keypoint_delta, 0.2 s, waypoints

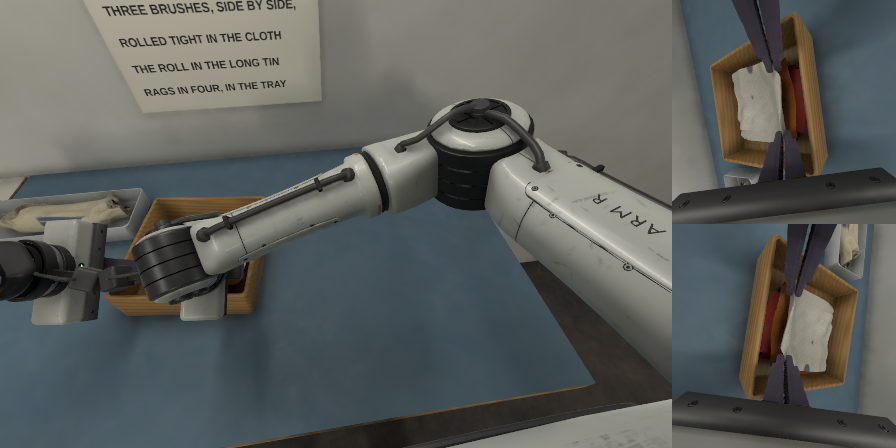R -196 463 282, -17 85 49, -3 -50 86, 3. L -328 463 277, 14 86 50, 3 50 -87, 4. Base. Head -10 50. Camera 521, 0 77 64, 100 0 0

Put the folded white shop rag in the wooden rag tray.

R500500500501505492500495509 L500500500500505492500495509 E499500
